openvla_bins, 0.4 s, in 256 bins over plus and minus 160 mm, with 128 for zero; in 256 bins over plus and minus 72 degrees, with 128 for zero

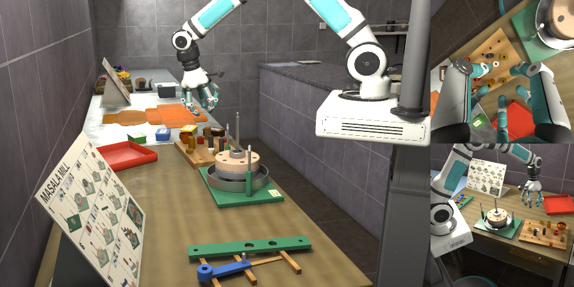R -43 -127 1453, 24 87 43, -91 36 -21, 60, tips 0 -43 146, 34 -11 145, 21 29 146, -21 29 145, -35 -11 146. Base. Camera 1375, -1 -95 -30

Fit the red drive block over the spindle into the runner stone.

125 135 187 126 156 134 108 128 129 128 128 128 128 128 128 128 128 128 128 128 128 128 128 128 128
